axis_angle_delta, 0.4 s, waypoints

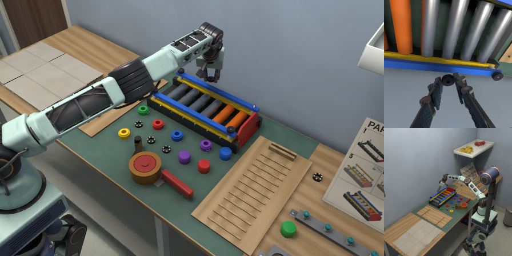R 810 -82 144, 40 20 -89, -45 89 0, 28. Base. Camera -102 -668 924, 57 42 -70, 61 -79 2

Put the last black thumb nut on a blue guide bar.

position: 0.0 0.0 0.0; gripper: 0.0
base: 0.0 -0.9 0.0
